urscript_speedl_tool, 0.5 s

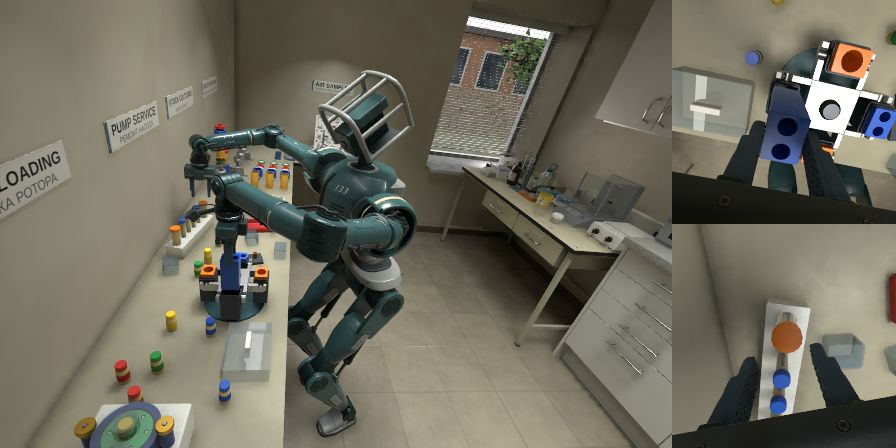R -475 600 1219, -1 100 -1, 97 1 26, 49. L -214 531 722, 0 100 1, -11 -1 99, 37. Base. Camera 762, 7 48 88, 99 -14 0

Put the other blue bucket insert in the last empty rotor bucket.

speedl(in_tool([0.000, 0.000, 0.000, 0.00, 0.00, 0.00]), a=5) # right
rq_move(140) # right
speedl(in_tool([0.001, -0.003, 0.020, 0.01, -0.03, -0.02]), a=5) # left
rq_move(181) # left
set_base([0.000, 0.000, 0.000])
